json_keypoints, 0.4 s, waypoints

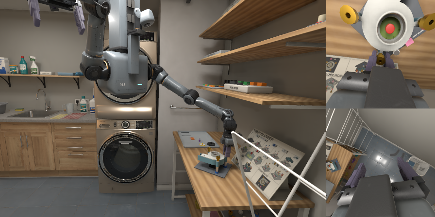R 508 -500 1645, 43 0 -90, 0 -100 0, 94. L 589 428 1001, 0 0 -100, -75 67 0, 25. Base. Camera 1054 -633 1515, -71 68 -19, 69 72 3
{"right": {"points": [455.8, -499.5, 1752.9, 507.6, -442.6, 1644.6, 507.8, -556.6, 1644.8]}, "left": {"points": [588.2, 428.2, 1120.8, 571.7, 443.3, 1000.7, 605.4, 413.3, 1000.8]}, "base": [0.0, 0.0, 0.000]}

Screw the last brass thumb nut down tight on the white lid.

{"right": {"points": [456.4, -500.3, 1754.2, 507.6, -442.8, 1645.9, 507.9, -556.8, 1645.5]}, "left": {"points": [587.7, 428.6, 1118.9, 583.2, 437.3, 998.9, 592.9, 419.8, 998.9]}, "base": [0.4, -0.2, 0.000]}
